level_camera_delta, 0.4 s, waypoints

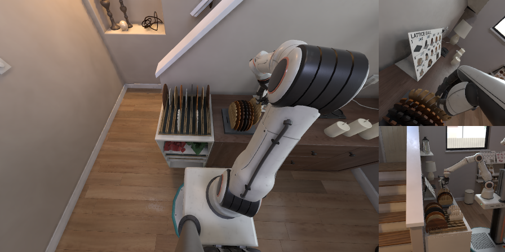R 446 584 559, -4 100 -1, 100 4 2, 0, tips 21 56 177, 33 78 178, 9 77 178, -15 61 80, -31 59 72. Base. Camera 811, 0 84 54, 100 0 0

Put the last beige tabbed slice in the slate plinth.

R500531500501500500500t501514496i499493497m499494497r500500500l501500500 B500500500
